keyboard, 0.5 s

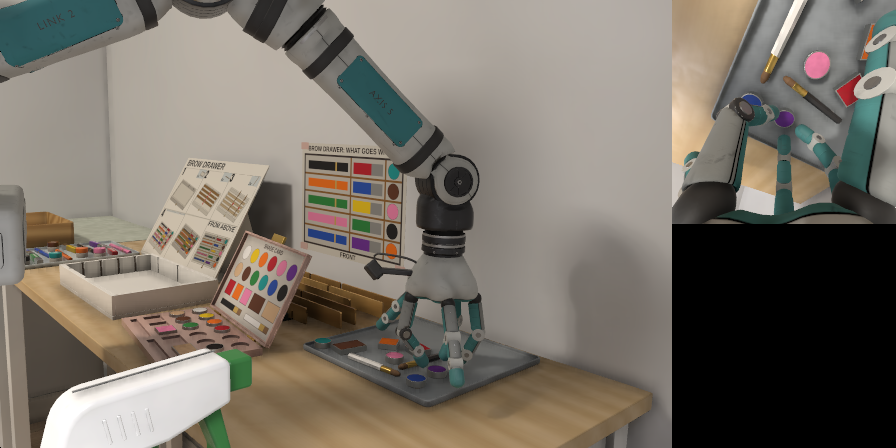R 151 313 834, 0 100 0, 94 0 34, 31, tips 0 -23 146, 113 -37 129, 13 19 146, -14 19 147, -113 -37 129. Base. Camera 347, 0 15 99, 100 -2 0

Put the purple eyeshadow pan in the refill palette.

> f13 w1 x8 thumb 0 4 0 middle -2 -3 0 ring 3 -4 0
